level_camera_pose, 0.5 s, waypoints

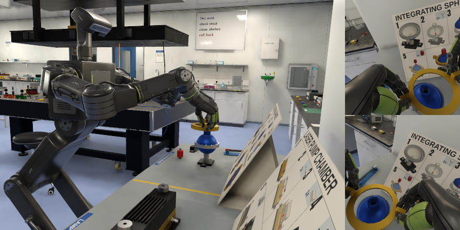R 132 198 1033, 3 93 37, 100 1 -9, 5, tips 14 37 124, 21 58 125, 4 58 125, -13 53 122, -28 55 109. L 145 200 1162, -4 92 -38, -100 -1 8, 6, tips 15 -35 124, 21 -57 126, 4 -57 126, -13 -50 122, -27 -52 109. Base. Camera 379, 0 16 99, 100 -2 0
R533550508503593537600501491005t500500500i500500500m500500500r500500500l500500500 L536550540496592462400499508006t500500500i500500500m500500500r500500500l500500500 B500500500

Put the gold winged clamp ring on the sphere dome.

R536557511503593537600500492000t500512496i499492497m500496498r500501500 L538558543496592462400499508000t500494498i499504498m500503499
